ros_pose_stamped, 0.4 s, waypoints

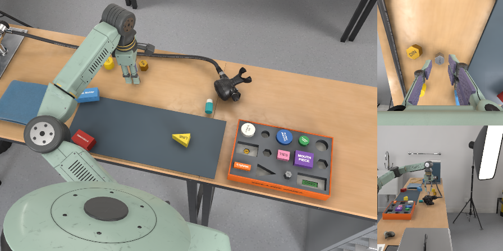R 722 207 50, 0 0 -100, -99 -16 0, 37. Camera 88 -147 1000, 45 12 -89, 22 -98 -2
pose: {position: {x: 0.7224, y: 0.2071, z: 0.0500}, orientation: {x: -0.762, y: 0.648, z: 0.002, w: 0.000}}
gripper: {position: 0.0374}

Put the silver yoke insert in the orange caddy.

pose: {position: {x: 0.7221, y: 0.2069, z: 0.0377}, orientation: {x: -0.762, y: 0.648, z: 0.001, w: 0.000}}
